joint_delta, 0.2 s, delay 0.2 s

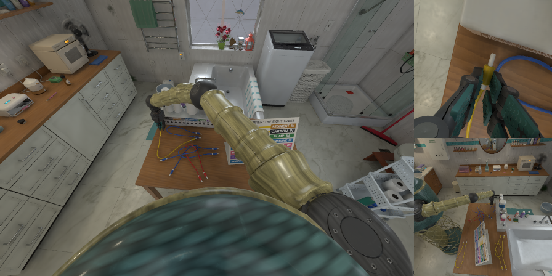R joints 87 -4 46 43 -56 -60 61, 932 74 853, -1 -1 -100, -38 -92 1, 12. Torso joints 820. Base. Head -18 52. Camera 122 -24 1662, 59 -19 -79, -31 -95 0

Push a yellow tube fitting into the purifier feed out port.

R485487503453508483480488 B500500500
